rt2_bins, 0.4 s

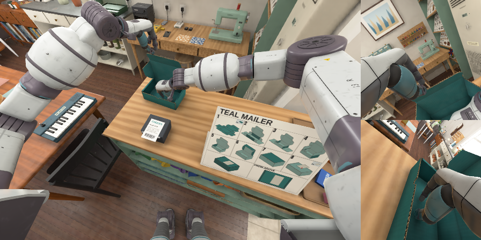R 711 94 25, 21 -4 -98, 54 83 8, 12, tips 21 36 153, 23 81 155, 8 55 93. L 753 129 314, 30 -23 -93, -82 43 -37, 0, tips 22 -44 153, 25 -68 155, 8 -55 93. Base. Head 0 56. Camera 110 -1 646, 56 0 -83, 0 -100 0

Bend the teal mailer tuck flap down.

0 128 128 128 128 128 128 215 128 128 128 128 128 128 128 128 128 130 127 127 128 128 128 255 127 127 128 127 129 128 128 128 128 128 128 128 128 128
